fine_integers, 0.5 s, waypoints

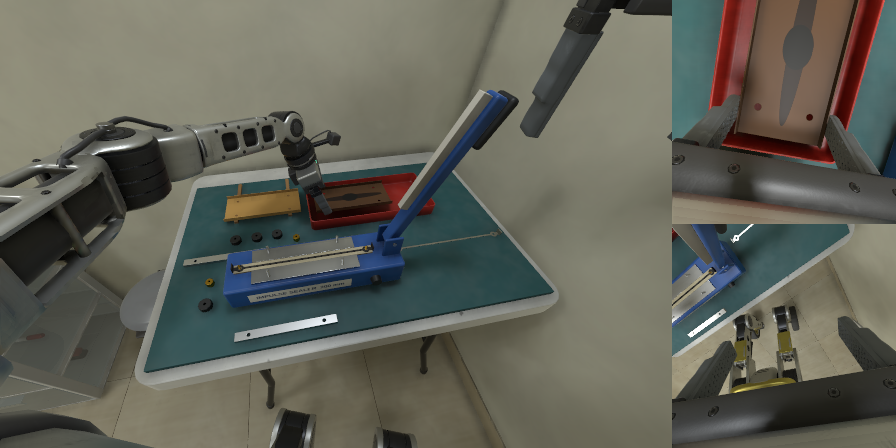R 358 -184 397, 0 0 -100, 0 -100 0, 110. L 612 125 59, 12 -32 -94, -94 -34 0, 90. Base. Head 9 47. Camera 118 13 495, 68 11 -73, 16 -99 0
35816,-18403,39710,31409,9,11,11000,61241,12498,5888,23837,-16711,4222,9020,0,0,0,1595,8182

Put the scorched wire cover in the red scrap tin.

35844,-18407,39692,31409,8,2,11000,61272,12502,3082,23850,-16708,4253,8626,-1,5,0,1574,8162
